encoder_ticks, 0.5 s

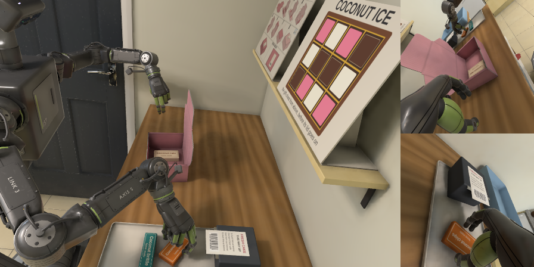R joints 51 49 -56 102 27 -101 73, 509 -345 35, -12 -16 -98, 77 -63 0, 54, tips 15 12 124, 24 82 125, 6 82 125, -10 41 66, -21 39 60. L joints 77 73 -72 104 109 -63 -54, 461 291 145, 20 5 -98, -23 97 0, 45, tips 15 -17 124, 23 -77 126, 7 -77 125, -10 -40 66, -21 -39 59. Torso joints 410. Base. Camera 445 -849 706, 16 84 -51, 99 -13 10
2628,2607,1416,3211,2360,900,2875,54,15,12,124,24,82,125,6,82,125,-10,41,66,-21,39,60,2919,2881,1234,3237,3283,1331,1433,45,15,-17,124,23,-77,126,7,-77,125,-10,-40,66,-21,-39,59,410,0,0,2048

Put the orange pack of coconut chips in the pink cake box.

2606,2599,1408,3191,2340,929,2885,55,15,12,124,24,82,125,6,82,125,-10,41,66,-21,39,60,2919,2878,1234,3233,3282,1330,1433,45,15,-17,124,23,-77,126,7,-77,125,-10,-40,66,-21,-39,59,410,0,0,2048
